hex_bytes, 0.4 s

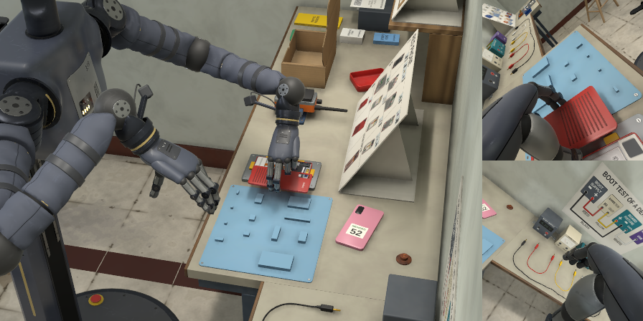R -145 973 1154, 0 100 0, 97 0 -23, 96, tips 15 -12 123, 21 106 124, 4 106 125, -13 107 122, -28 104 102. L 44 1290 1596, 0 100 -1, 22 1 97, 71, tips 15 -4 125, 24 -89 125, 6 -90 125, -10 -43 56, -22 -41 51. Base. Camera 1339, -2 61 79, 100 4 0

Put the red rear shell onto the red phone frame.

800800800800800800000800800800800800800800800800800800800800800800886B4185B7F28077E36AE800800800800800800800800800800800800800800800800800800
